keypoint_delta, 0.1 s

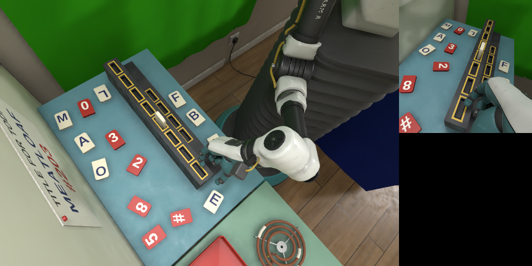R 96 607 142, -20 90 -38, -61 19 77, 31, tips 15 15 124, 15 78 125, 6 44 74, -10 40 66, -22 39 60. Base. Camera 738, 10 92 38, 99 -11 0

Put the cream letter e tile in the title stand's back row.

R518508447526511520521507504t500500500m500500500r500500500l500500499 B500500500
